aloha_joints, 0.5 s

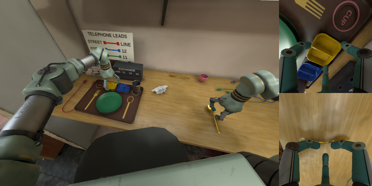R joints 118 98 -121 123 -130 108 -144, 293 -488 851, 0 0 -100, 71 -70 0, 32, tips 0 -24 133, 21 12 133, -21 12 133. L joints 87 12 -94 46 -121 101 43, 653 128 830, 0 0 -100, 77 63 1, 87, tips 0 53 147, 44 -25 146, -43 -25 146. Torso joints 295. Base. Head -9 49. Camera 103 -14 1327, 65 -10 -75, -15 -99 0
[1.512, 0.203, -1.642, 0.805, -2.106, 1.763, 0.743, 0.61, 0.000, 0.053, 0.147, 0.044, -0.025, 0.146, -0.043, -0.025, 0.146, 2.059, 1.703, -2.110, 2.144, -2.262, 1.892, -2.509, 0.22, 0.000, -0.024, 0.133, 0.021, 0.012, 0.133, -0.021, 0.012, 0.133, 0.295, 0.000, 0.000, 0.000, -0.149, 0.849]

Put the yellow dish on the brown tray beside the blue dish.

[1.512, 0.203, -1.642, 0.804, -2.106, 1.764, 0.742, 0.71, 0.000, 0.061, 0.147, 0.052, -0.030, 0.147, -0.052, -0.029, 0.147, 2.059, 1.703, -2.110, 2.144, -2.262, 1.892, -2.509, 0.22, 0.000, -0.024, 0.133, 0.021, 0.012, 0.133, -0.021, 0.012, 0.133, 0.295, 0.000, 0.000, 0.000, -0.151, 0.848]
